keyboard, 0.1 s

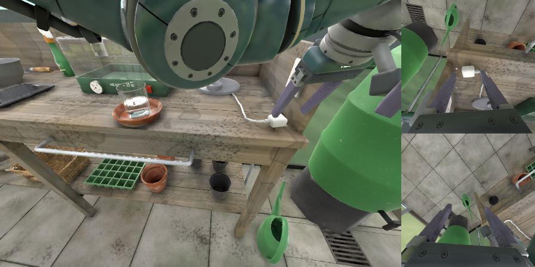R 192 52 72, 0 100 0, -62 0 79, 80. L 208 157 281, 4 92 40, -99 9 -9, 59. Camera 242, 0 63 78, 100 0 0

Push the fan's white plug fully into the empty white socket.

L> d1 f8 w3
